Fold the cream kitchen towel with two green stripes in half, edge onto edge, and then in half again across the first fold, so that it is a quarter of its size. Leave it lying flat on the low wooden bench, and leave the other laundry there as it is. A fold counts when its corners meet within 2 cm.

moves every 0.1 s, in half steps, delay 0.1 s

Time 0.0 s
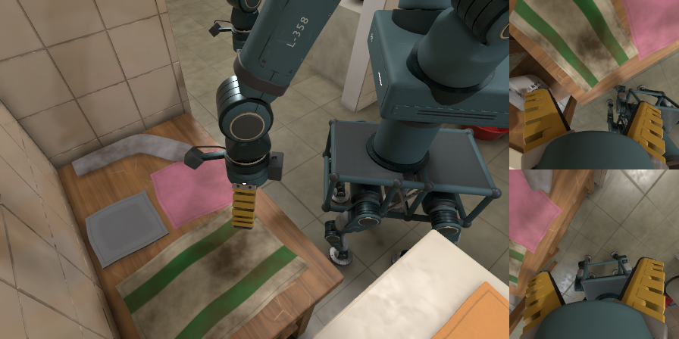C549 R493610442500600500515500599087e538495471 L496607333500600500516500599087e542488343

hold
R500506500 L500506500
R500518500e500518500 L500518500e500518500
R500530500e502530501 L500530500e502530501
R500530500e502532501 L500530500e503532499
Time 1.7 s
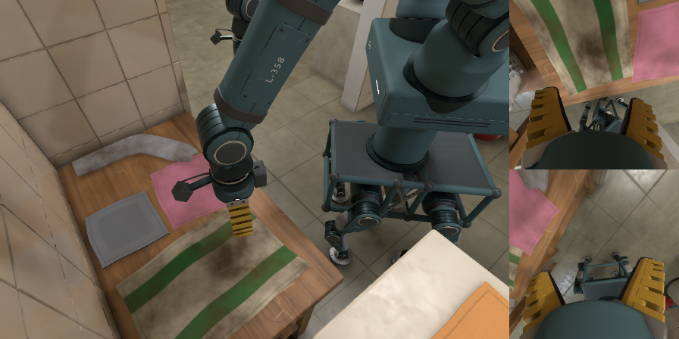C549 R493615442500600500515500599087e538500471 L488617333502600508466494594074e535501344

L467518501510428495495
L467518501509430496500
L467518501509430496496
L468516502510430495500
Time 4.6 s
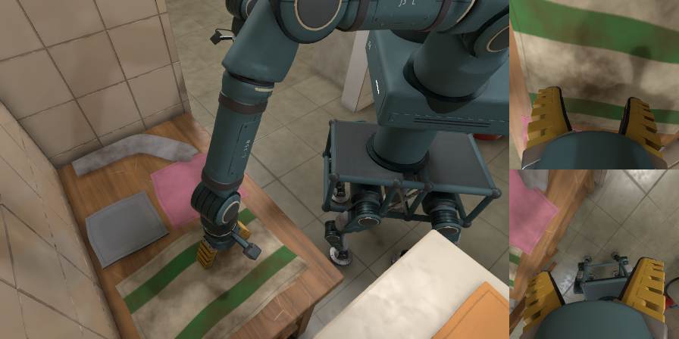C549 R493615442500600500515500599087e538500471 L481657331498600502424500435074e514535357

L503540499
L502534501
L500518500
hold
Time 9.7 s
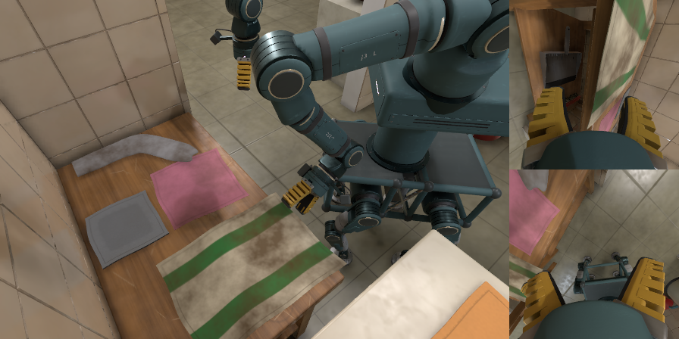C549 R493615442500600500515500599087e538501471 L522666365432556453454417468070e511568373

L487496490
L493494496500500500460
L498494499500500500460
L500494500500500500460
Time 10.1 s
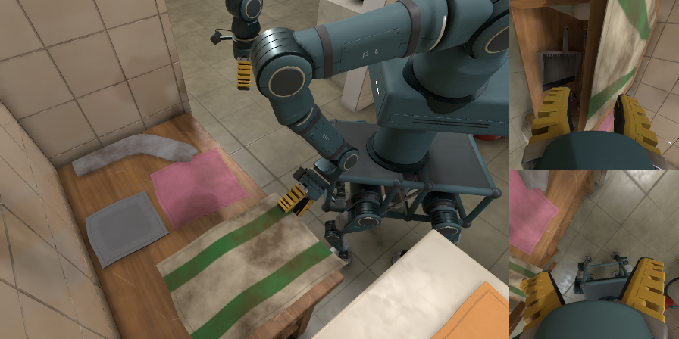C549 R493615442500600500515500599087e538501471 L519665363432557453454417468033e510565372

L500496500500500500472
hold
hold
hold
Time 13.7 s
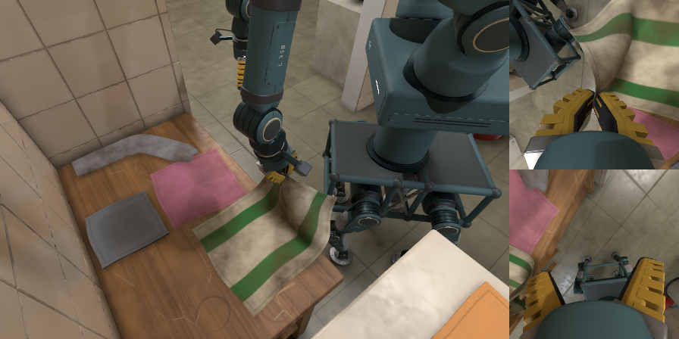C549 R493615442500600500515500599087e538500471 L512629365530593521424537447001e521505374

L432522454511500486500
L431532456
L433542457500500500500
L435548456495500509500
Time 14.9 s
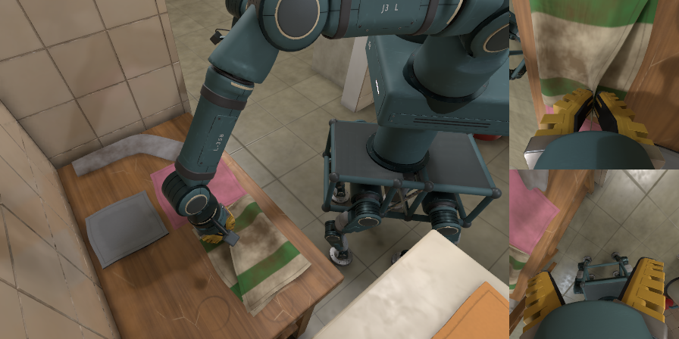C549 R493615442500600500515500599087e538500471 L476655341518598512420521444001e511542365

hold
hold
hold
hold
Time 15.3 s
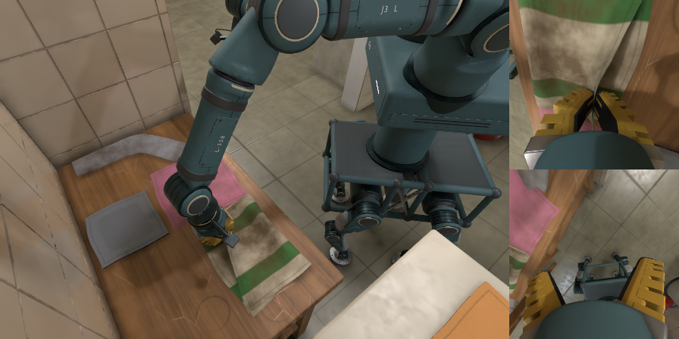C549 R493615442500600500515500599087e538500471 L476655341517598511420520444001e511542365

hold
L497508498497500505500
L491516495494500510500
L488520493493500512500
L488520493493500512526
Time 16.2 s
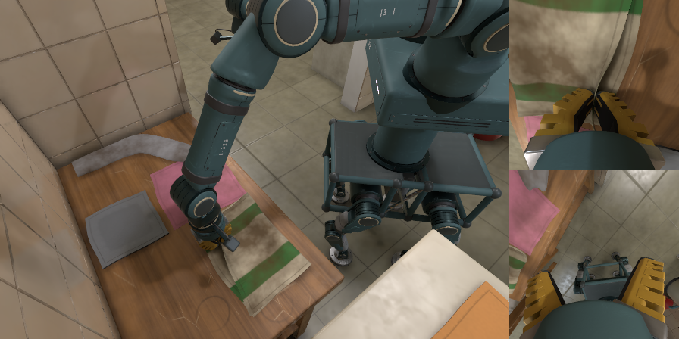C549 R493615442500600500515500599087e538500471 L473659339508599506418510443020e511543365

hold
L498498499500500500503
L495486497
L491470495500500500508
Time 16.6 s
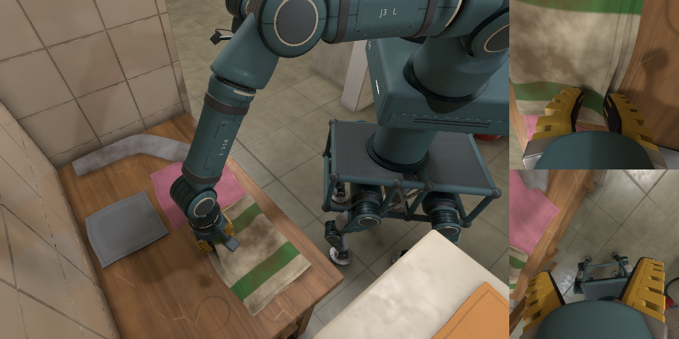C549 R493615442500600500515500599087e538500471 L473659339508599506418510443032e511543365

L491454495499500502500
L496442500502500504518
L512434519509498512500
L531430538517498522520
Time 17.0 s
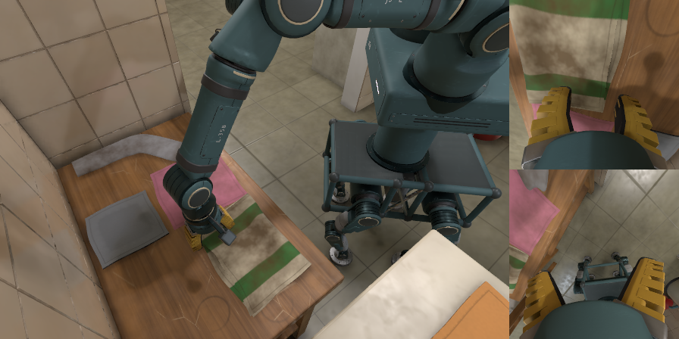C549 R493615442500600500515500599087e538500471 L473647340504600509418508443061e513531364

L543430549519498526500
L544436550519498526510
L537450543517500522500
L526464530512500514500
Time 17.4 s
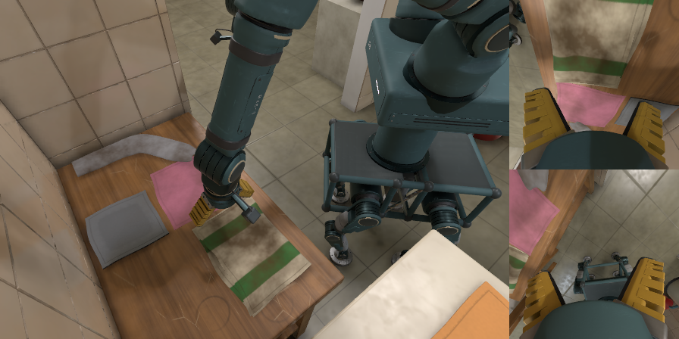C549 R493615442500600500515500599087e538500471 L480635349488597520418502443087e521515356

L512482514507500507500
hold
hold
hold
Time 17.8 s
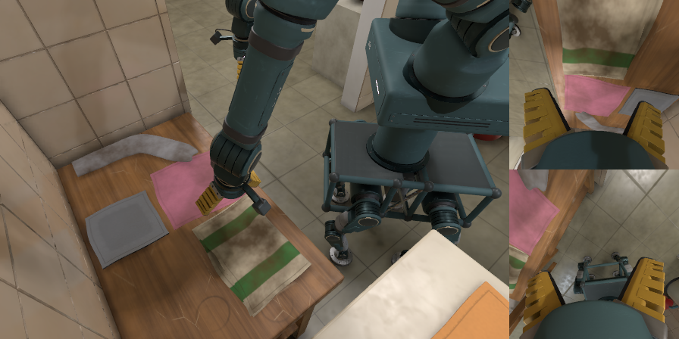C549 R493615442500600500515500599087e538500471 L483632351483596524418500443087e527509349

L502508497497510501500
L505516491495524501497
L511524486492542502500
L513530482489556503495
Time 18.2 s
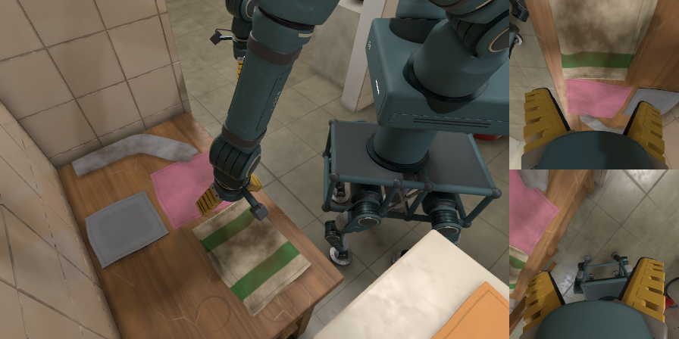C549 R493615442500600500515500599087e538500471 L484635350487596523410498457087e526512348

L514534481487564502500
L515536479485566502500
L515536479485568502500
L512534480485566502496
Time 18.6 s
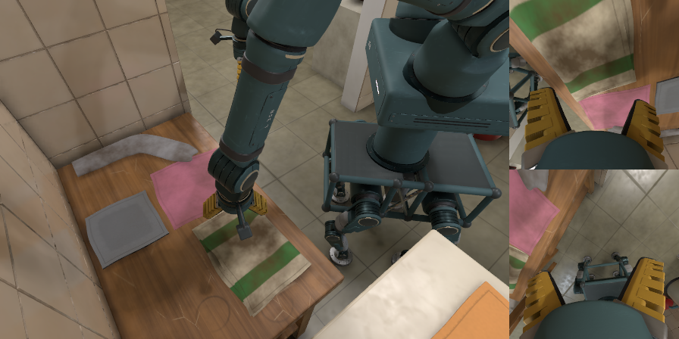C549 R493615442500600500515500599087e538500471 L487642346495598518400494503082e524517348

L512534480485568502500
L514534481485568502497
L515534479486568501500
L515536479486566501500
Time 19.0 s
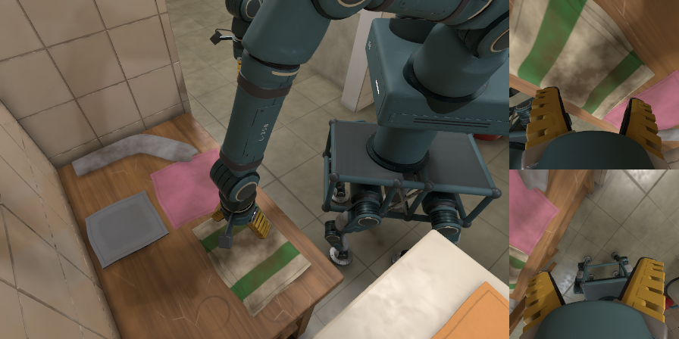C549 R493615442500600500515500599087e538500471 L489648342499599510411495545077e522521348

L514542478486564503500
L514550481489558503500
L508550486492538502500
L503546495495518501497
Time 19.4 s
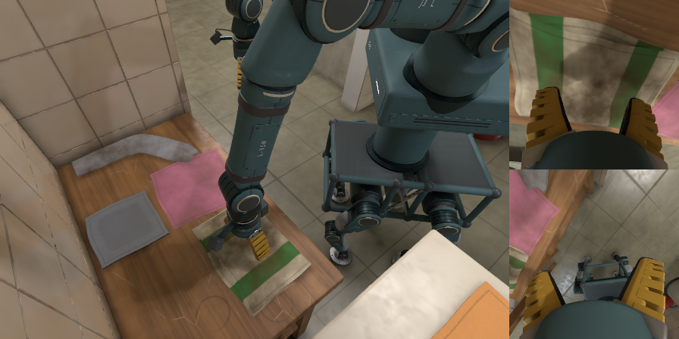C549 R493615442500600500515500599087e538500471 L492658338500600501439499579077e520528348

L501538498
L501532498
L500518500
hold
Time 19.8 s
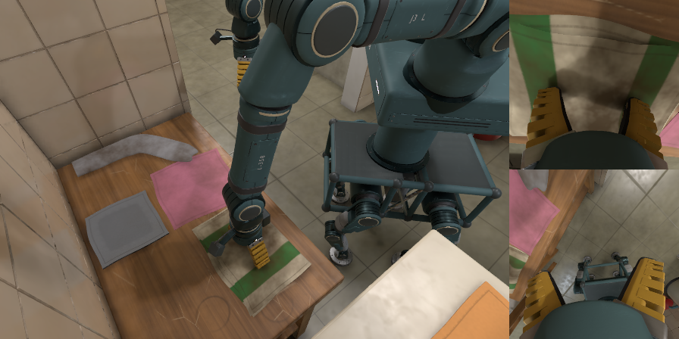C549 R493615442500600500515500599087e538500471 L492665337500600500442500581075e518536348

hold
hold
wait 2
L511506493501484498500
L522506483501468498500
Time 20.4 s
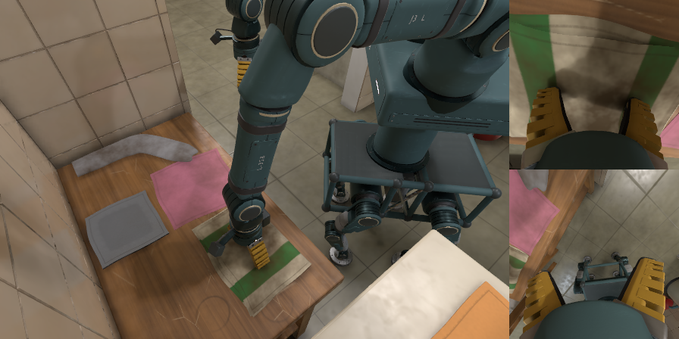C549 R493615442500600500515500599087e538500471 L492665337500600500441500581075e518536348

L531504472500456500500
L533504473500450500500
L530506478500446500500
L522506487500444500500
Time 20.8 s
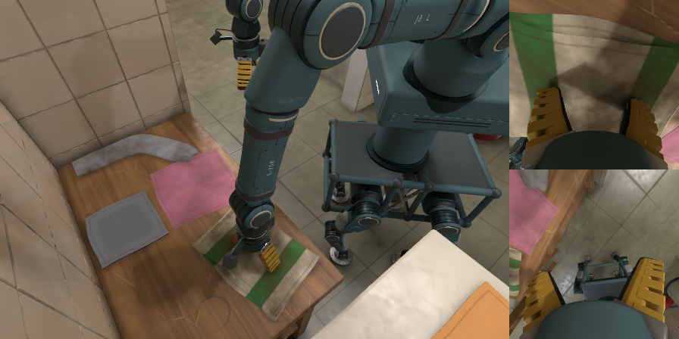C549 R493615442500600500515500599087e538500471 L497665333500600500422500563075e519535345

L518504494500444500500
L514504499501444498500
L512504500501444498500
L508504502500444500500
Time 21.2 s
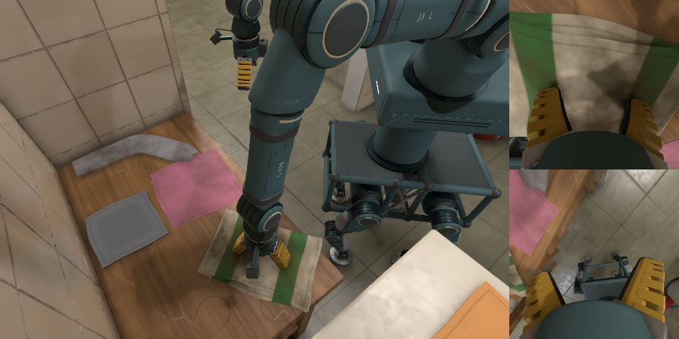C549 R493615442500600500515500599087e538500471 L501665331500600500403500525075e519535345

L508504502500446500500
L510504503500444500500
L509504505500444500500
L507504507500444500500
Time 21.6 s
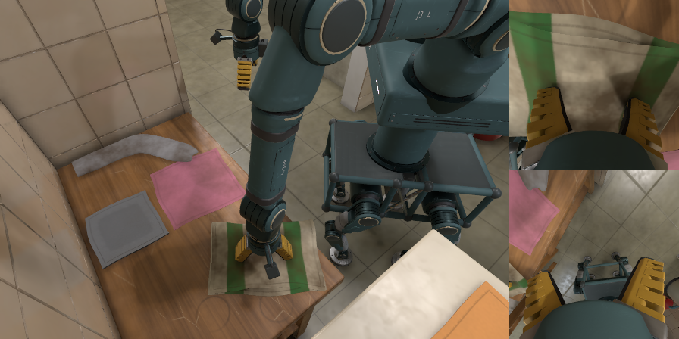C549 R493615442500600500515500599087e538500471 L502665331500600500400500493075e519534346

L507506507500444500500
L507504507500446500500
L506504506500450500500
L506506506500458500500
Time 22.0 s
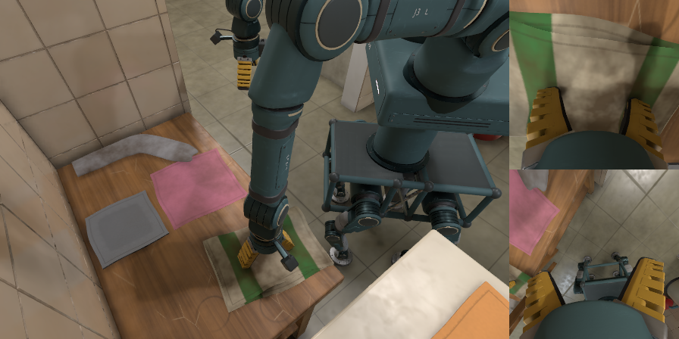C549 R493615442500600500515500599087e538500471 L503665332500600500410500456075e518534348

L504504505500474500500
hold
L501506503502496501500
hold
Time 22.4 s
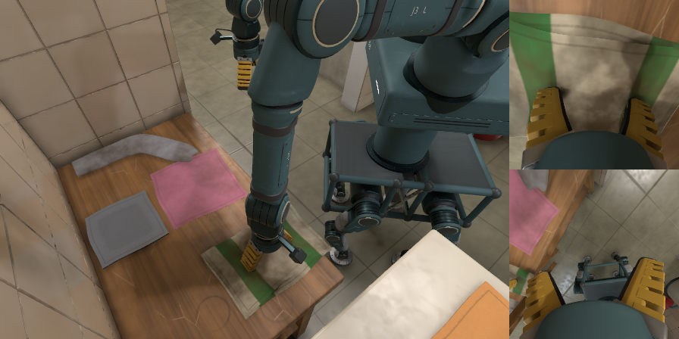C549 R493615442500600500515500599087e538500471 L504665333500600500420500440075e518534348

L502504501500498500500
hold
hold
L502492504
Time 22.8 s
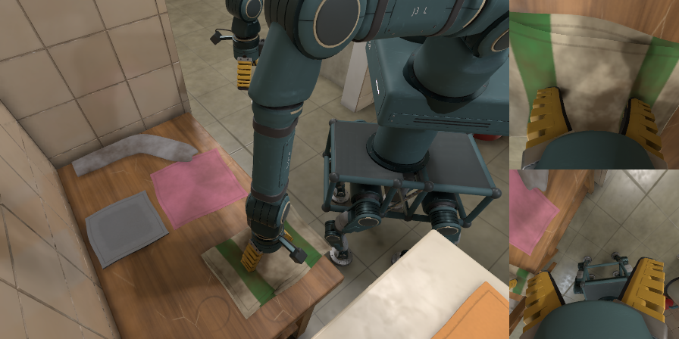C549 R493615442500600500515500599087e538500471 L504665333500600500420500440075e518534348

L506474506500498500497
L515452507497500505500
L530438509494500510500
L556446515487502518500
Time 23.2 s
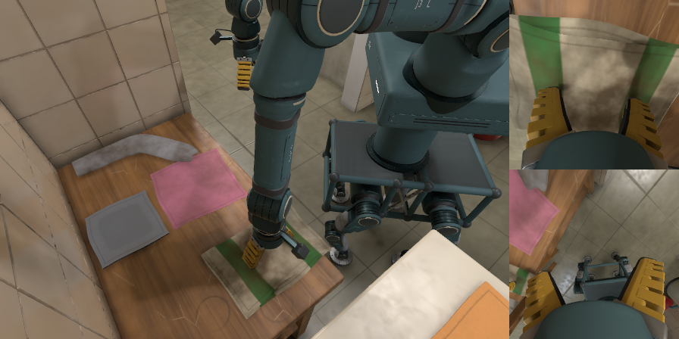C549 R493615442500600500515500599087e538500471 L505660334499600499420499440073e519529348

L575462520479502527497e584464392
L587472523472504534500
L586474524471504541500
L578486526470504542500e536558437
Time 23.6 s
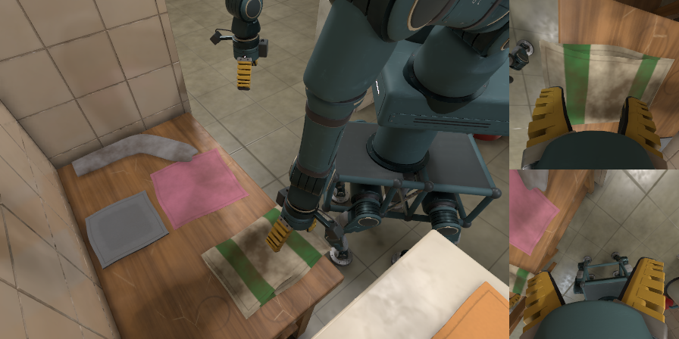C549 R493615442500600500515500599087e538500471 L522650338478596483422473444071e538522325

L566502526470502545500e506596459
L553516528467502546500
L545528525466500547500
L539534524467500546500
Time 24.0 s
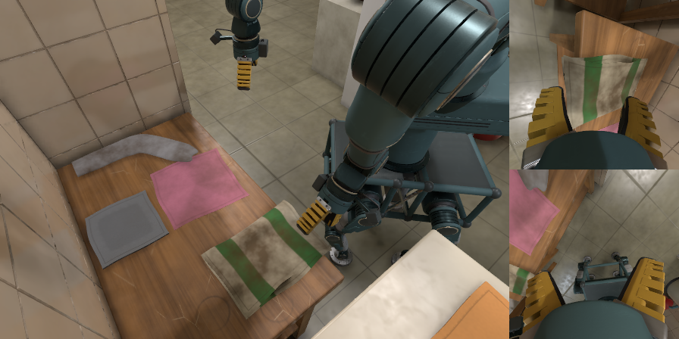C549 R493615442500600500515500599087e538500471 L533650343453582467433443453071e538537319

L529532518473500537500
L520522512479500527500
L512512507
L505506503495500504500
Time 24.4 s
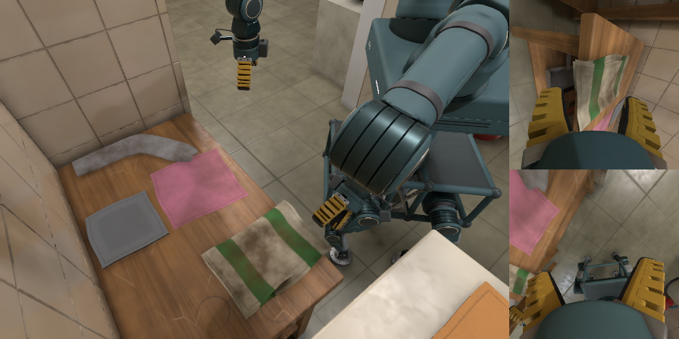C549 R493615442500600500515500599087e538500471 L540655347433558453453418467071e538569320

hold
hold
L498512499
L494524499
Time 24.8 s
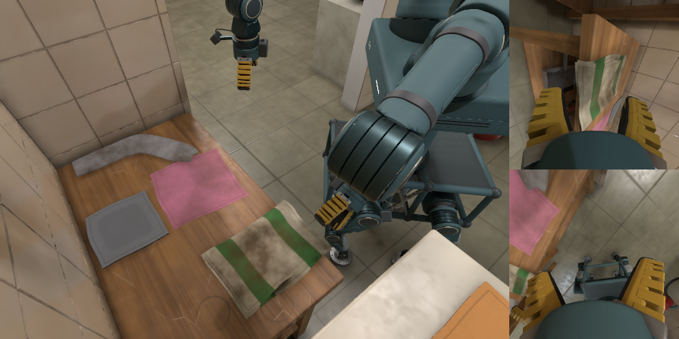C549 R493615442500600500515500599087e538500471 L540656347433557452454418467071e538570321

L489536498
L485542498
L481540493
L478528489
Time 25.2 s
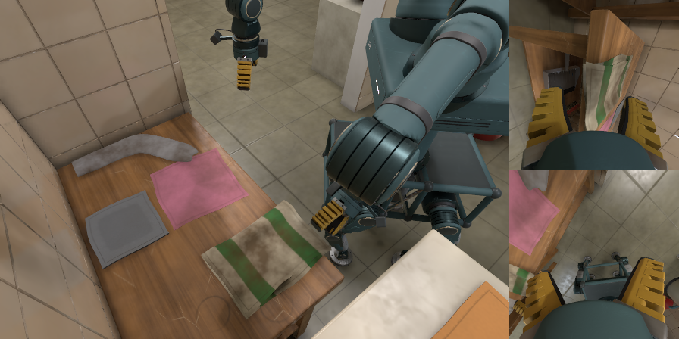C549 R493615442500600500515500599087e538500471 L538664346433557452454418468071e538574322

L477512488
L480502488500500500463
L486494489
L495494497500500500460
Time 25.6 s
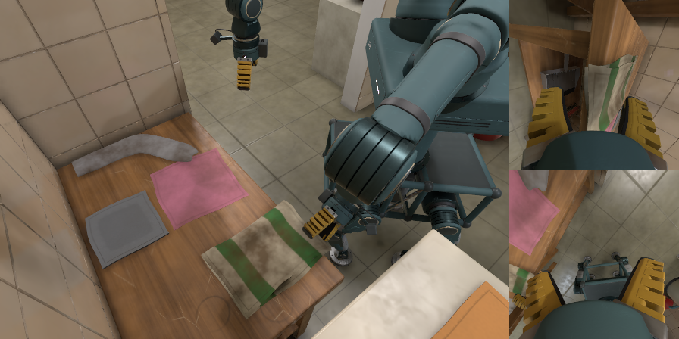C549 R493615442500600500515500599087e538500471 L533666344433556452454417468071e538573322

L498494499
L500494500
hold
hold
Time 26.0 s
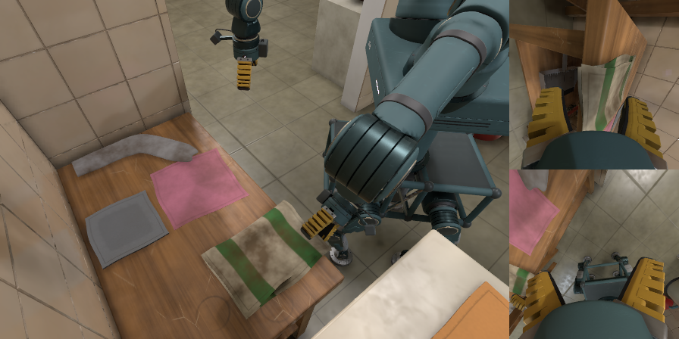C549 R493615442500600500515500599087e538500471 L533665344433557452454418468071e537572322

L500500500500500500460
L500502500500500500465
hold
L500500500
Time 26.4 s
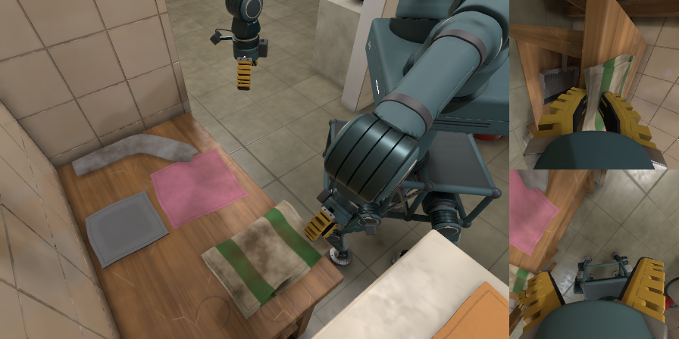C549 R493615442500600500515500599087e538500471 L533665344433556452454417468002e537572322

hold
hold
hold
L497496498509500489500
L493486496516500477500
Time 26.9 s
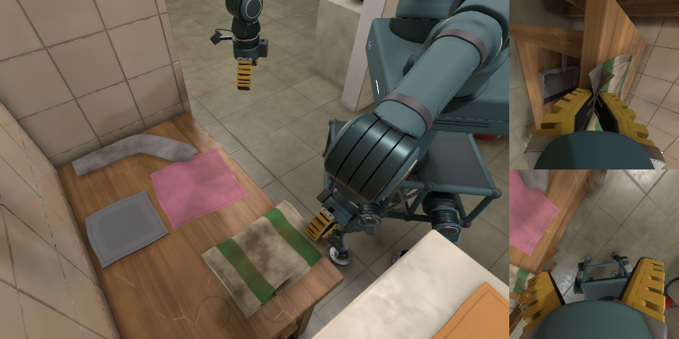C549 R493615442500600500515500599087e538500471 L533664344433557452453418467001e537570321

L491474492526500465500
L487468490533500454500
L484464488536502449500
L483464490537502447500
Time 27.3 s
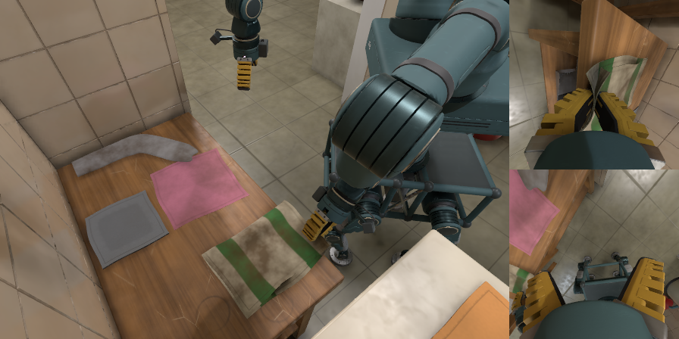C549 R493615442500600500515500599087e538500471 L531660342448577463437436456001e537551319

L482466487537500447500
L482468484537498447500
L478472482535500451500
L474474482534500455500
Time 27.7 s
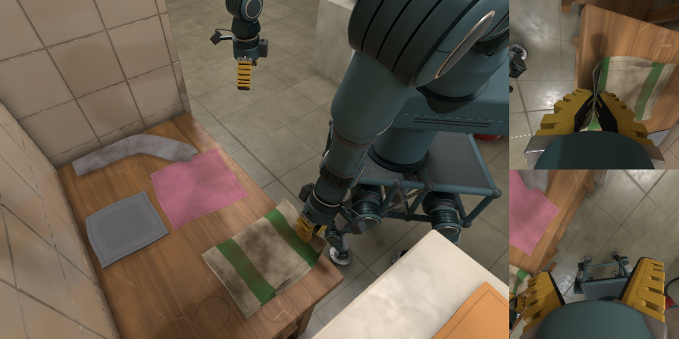C549 R493615442500600500515500599087e538500471 L528653339480597485420475445001e537525325

L466476479532500459500
L459474475532500459500e426498617
L455476470529500459500e446524577
L454480460529500457500e465548530
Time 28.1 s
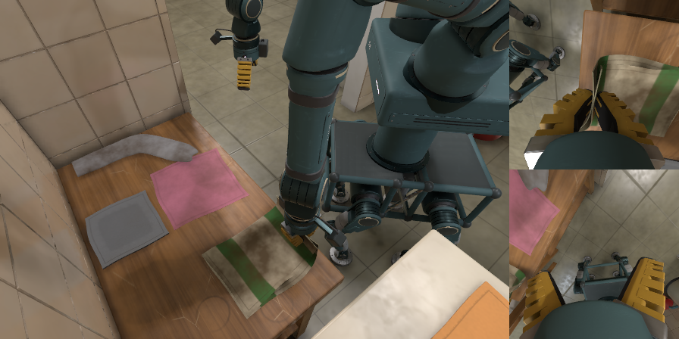C549 R493615442500600500515500599087e538500471 L521648335510599509419513443001e525517345

L446484453529500457500e475568503
L439490451523500462500e480580490
L438498453517500473500
L439512451507500488500
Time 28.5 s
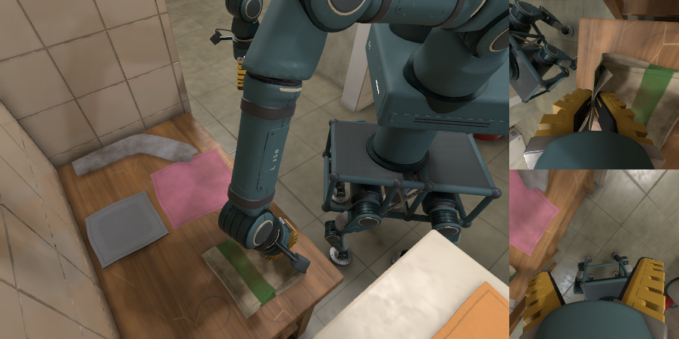C549 R493615442500600500515500599087e538500471 L508645325539588527428548449001e518533348

L438524453498500503500
L440536456490500517500
L445542459484500526500
L459542468482500526500
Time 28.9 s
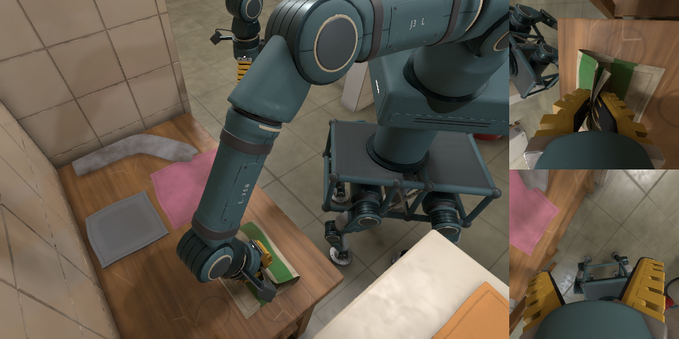C549 R493615442500600500515500599087e538500471 L496650316536590525427544448001e518545344

L470536477485500521500
L486520489492500514500
hold
hold
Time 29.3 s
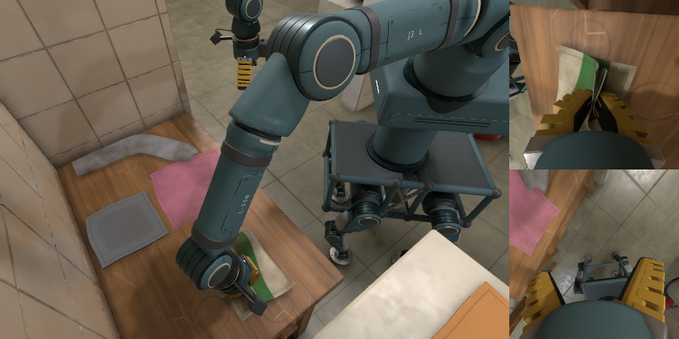C549 R493615442500600500515500599087e538500471 L491656312525595518422531445001e518547344

hold
hold
hold
L496504500503492502500
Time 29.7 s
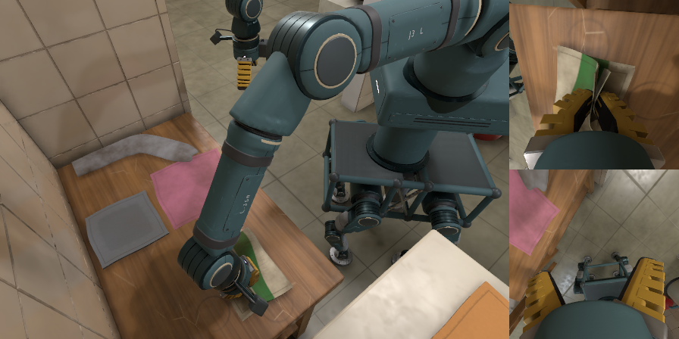C549 R493615442500600500515500599087e538500471 L491656312524595517422530445001e518546344

L492506498509484505500
L491510495513478506500
L490508497515476507500
L492510498515476507500
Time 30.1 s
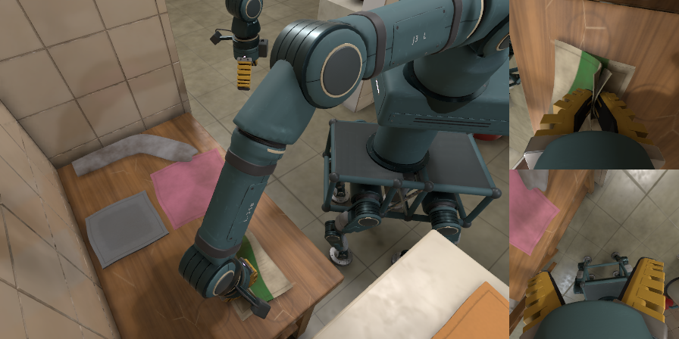C549 R493615442500600500515500599087e538500471 L489657311519595526428531438001e521550339

L492508498513478506500
L494504499509486505500
hold
hold
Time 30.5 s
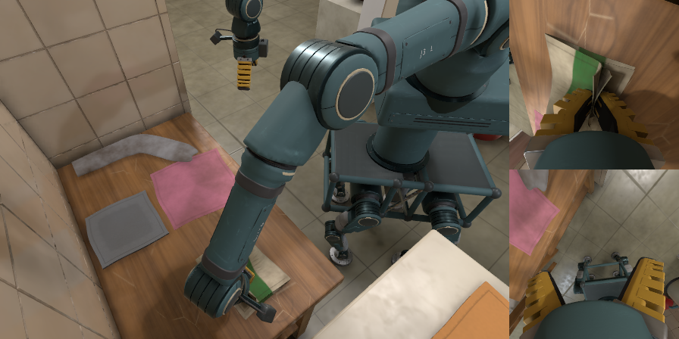C549 R493615442500600500515500599087e538500471 L488658311512593535435534432001e523552336

hold
hold
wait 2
L500500500501500498526
hold
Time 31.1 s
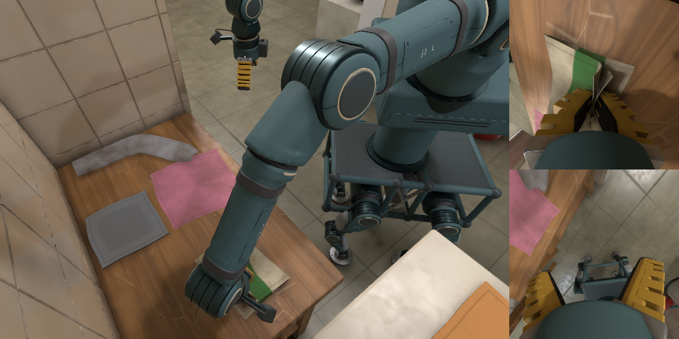C549 R493615442500600500515500599087e538500471 L488658311512593535435534432001e523552336

hold
hold
hold
hold
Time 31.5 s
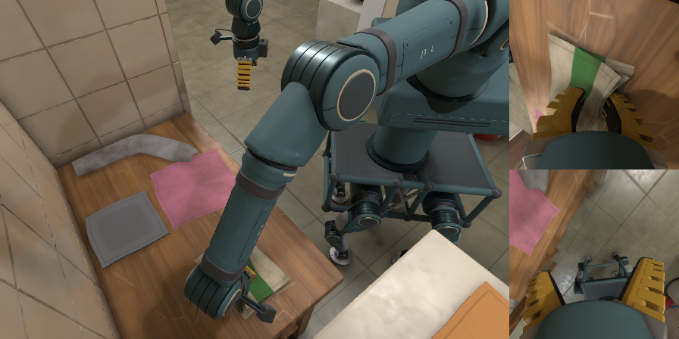C549 R493615442500600500515500599087e538500471 L488658311512593535435534432028e523552336

L500500500500500500503
L497490498
L494476494499500502507
L490460494
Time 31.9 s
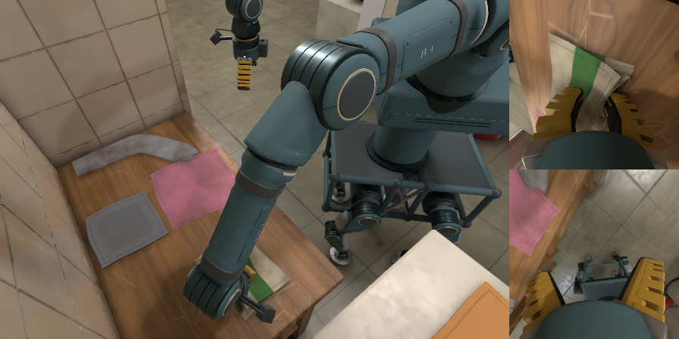C549 R493615442500600500515500599087e538500471 L487656310512593535435534432041e523550336

L489448495499500502512
L486444519497504510500
L483444551493510519514
L482448576492514525500
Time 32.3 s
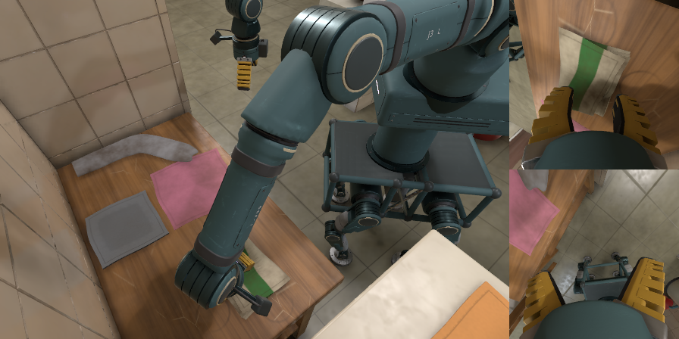C549 R493615442500600500515500599087e538500471 L484645315506594532431527433069e523537338

L482452583491514527512
L483456586491514527500
L484456584491514527506
L485462571493512524500
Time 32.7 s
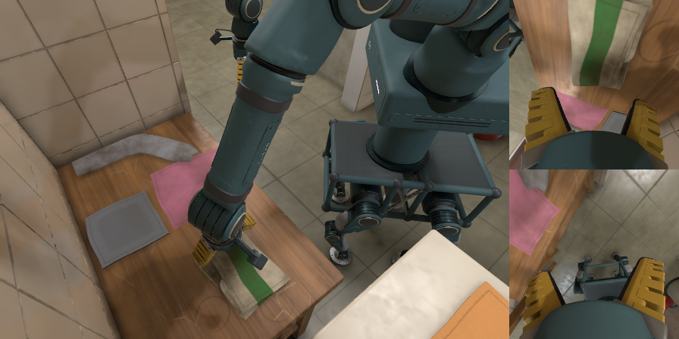C549 R493615442500600500515500599087e538500471 L481636332490596526421508440087e525518344

L489474549494508517500
L495486527497504510500
hold
hold
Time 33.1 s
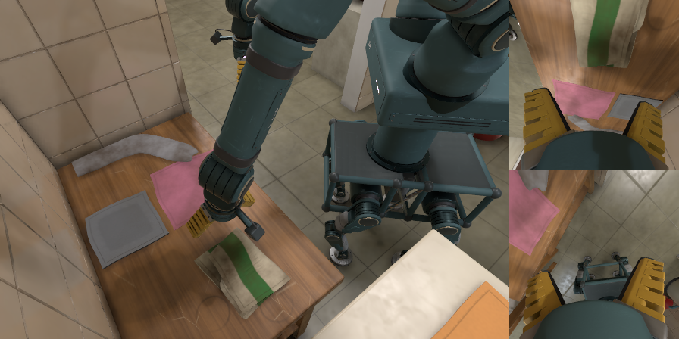C549 R493615442500600500515500599087e538500471 L480632339483596524418500443087e527513345

hold
hold
L506512501496496495482
L513530506487494490460
L523554512476488481460
